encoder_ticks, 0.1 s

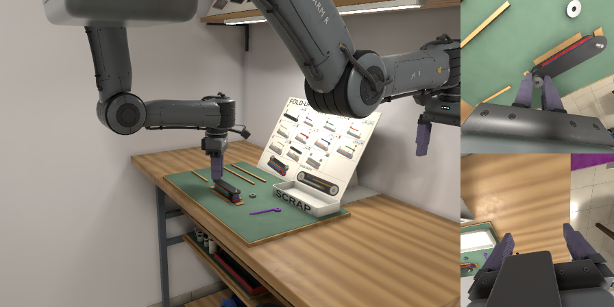R joints 39 -3 -5 61 2 -100 3, 637 -194 224, 0 0 -100, 0 -100 0, 94. L joints -1 1 3 92 69 -91 65, 369 347 67, 0 0 -100, -68 -74 0, 21. Torso joints 650. Base. Camera -161 -628 452, 49 83 -28, 86 -51 0
2491,2013,1996,2744,2076,908,2083,94,2032,2062,2086,3092,2837,1011,2785,21,650,0,0,2048

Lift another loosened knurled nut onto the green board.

2491,2012,1996,2743,2076,908,2083,94,2034,2062,2086,3089,2840,1010,3090,17,650,0,0,2048
